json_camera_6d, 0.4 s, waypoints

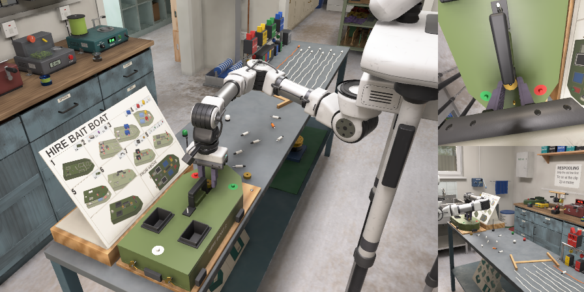R -32 107 1099, 2 83 55, -93 -18 31, 26. Base. Camera 790, -2 -84 -55
{"arm": {"position": [-0.032, 0.107, 1.099], "rotation": [-0.360, 0.521, -0.774, -0.933, -0.182, 0.312], "gripper": 0.026}, "base": [0.000, 0.000, 0.000]}

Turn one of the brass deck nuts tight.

{"arm": {"position": [-0.030, 0.107, 1.098], "rotation": [-0.904, 0.253, -0.345, -0.427, -0.485, 0.763], "gripper": 0.032}, "base": [0.000, 0.000, 0.000]}
